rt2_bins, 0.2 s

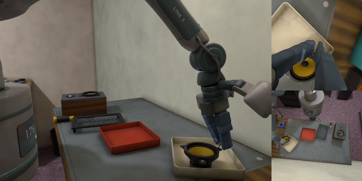R 715 -135 871, 23 -9 -97, 17 -98 13, 7. Base. Camera 365 -644 1140, 18 96 -19, 98 -19 -2

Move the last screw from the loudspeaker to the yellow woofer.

0 128 129 127 128 128 128 241 128 128 128
